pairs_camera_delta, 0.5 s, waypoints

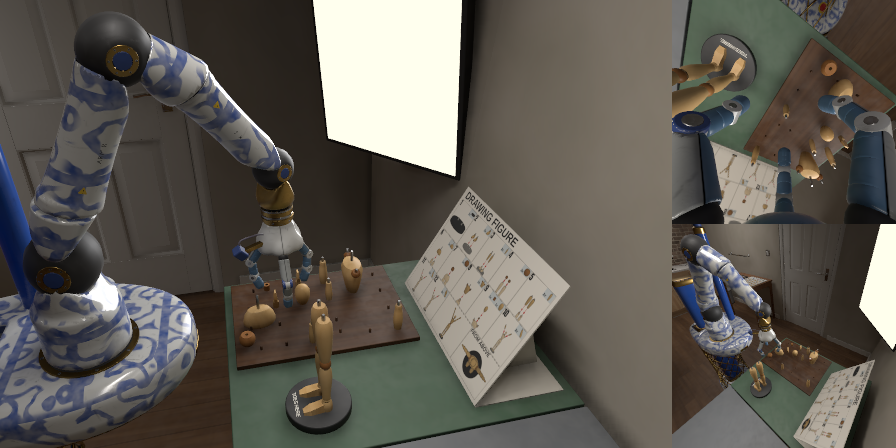R -104 122 1064, 3 88 47, -24 -45 86, 86, tips 0 -51 147, 44 26 147, -44 26 147. Base. Camera 828, -2 -87 -49

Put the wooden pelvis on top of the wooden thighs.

position x=-41 y=+2 z=+73 rotation rx=-0.4 ry=-34.3 rz=-18.2 grip=+1 thumb thumb_x=+0 thumb_y=+0 thumb_z=+0 index index_x=+1 index_y=+1 index_z=+0 middle middle_x=+0 middle_y=+0 middle_z=+0 | base forward=+0 left=+0 turn_left=+0.0
